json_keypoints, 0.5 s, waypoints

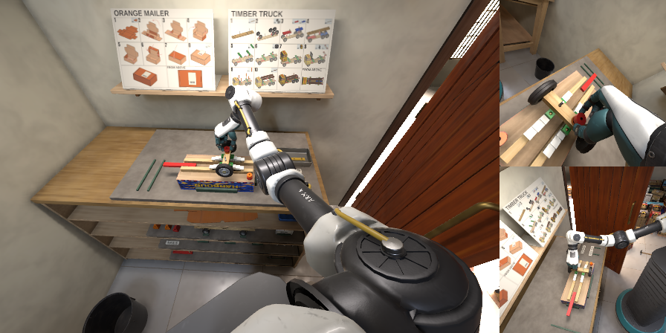R 615 -281 186, 0 0 -100, 38 93 0, 11, tips 15 27 124, 16 63 125, 7 43 71, -10 40 63, -21 39 57. Base. Head -33 46. Camera 62 -48 689, 58 -37 -72, -54 -84 0
{"arm": {"points": [614.5, -280.8, 306.1, 608.9, -295.4, 186.2, 620.5, -267.0, 186.1], "thumb": [15.5, 27.4, 124.3], "index": [16.0, 62.6, 124.8], "middle": [6.6, 43.4, 71.0], "ring": [-9.5, 39.9, 62.7], "little": [-20.7, 39.0, 56.8]}, "base": [0.0, 0.0, 0.000], "head": [-0.567, 0.800]}

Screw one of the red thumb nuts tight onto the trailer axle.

{"arm": {"points": [615.0, -280.5, 306.1, 607.1, -287.4, 186.2, 622.0, -274.0, 186.1], "thumb": [15.5, 35.4, 122.3], "index": [15.9, 57.6, 123.8], "middle": [6.7, 43.5, 65.1], "ring": [-10.4, 40.9, 57.9], "little": [-20.6, 39.9, 53.0]}, "base": [0.0, 0.2, 0.000]}
